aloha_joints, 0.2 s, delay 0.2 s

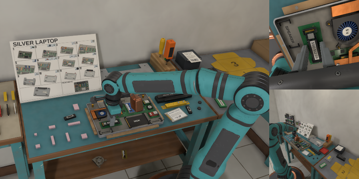R joints -35 -13 126 0 66 133, 419 252 30, 0 0 -100, 99 -14 0, 27. Camera -431 733 994, 65 -45 -62, -50 -86 11
[-0.614, -0.221, 2.199, -0.002, 1.158, 2.323, 0.24]

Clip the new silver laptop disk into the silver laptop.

[-0.613, -0.238, 2.163, -0.004, 1.212, 2.322, 0.24]
